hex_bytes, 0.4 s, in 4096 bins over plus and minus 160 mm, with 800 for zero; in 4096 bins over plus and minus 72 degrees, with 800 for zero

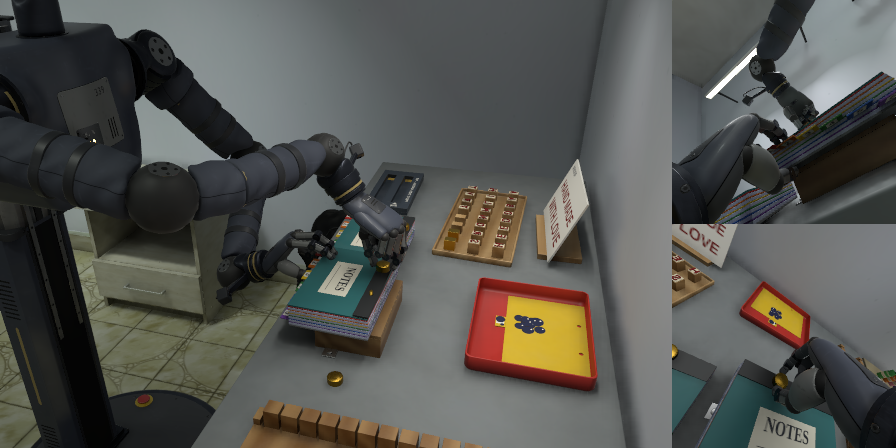R 76 543 925, 1 100 1, 91 -1 -41, 9, tips 15 30 124, 15 65 125, 7 44 64, -10 41 58, -21 40 52. L -25 585 989, 93 19 -30, -18 98 6, 35, tips 16 -23 124, 24 -73 125, 7 -73 124, -10 -43 56, -22 -42 51. Base. Camera 1433, -1 45 89, 100 2 0

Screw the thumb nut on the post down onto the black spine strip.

7FE8037FF8078009FAFFF80082E7EF8057D97E98008007F480380B7E87FA80F7F0800800800800800800CBC800800800800800800800800800800800800800800800800800800
